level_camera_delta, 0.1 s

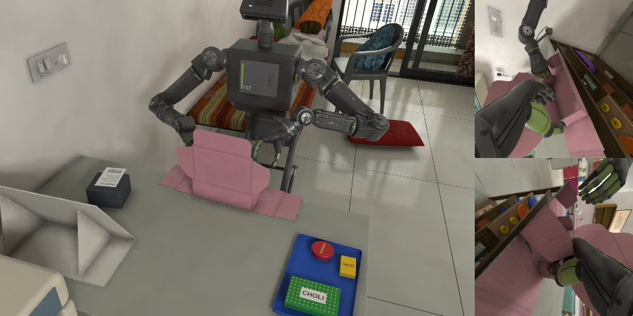R -117 883 1202, -19 72 -67, 94 -7 -33, 0, tips 15 41 123, 17 52 124, 7 45 63, -10 43 56, -22 42 51. L 123 817 1225, -19 84 -52, 97 7 -24, 52, tips 15 -13 124, 21 -80 126, 4 -80 126, -13 -80 122, -28 -81 109. Base. Camera 1703, 1 55 84, 100 -3 0

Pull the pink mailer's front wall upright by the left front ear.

R500504500501501500500t505520491i505477488m500500500r500500500l500500500 L518502507490514498492t500496500i500505500m500506500r500505500l500505500 B500500500
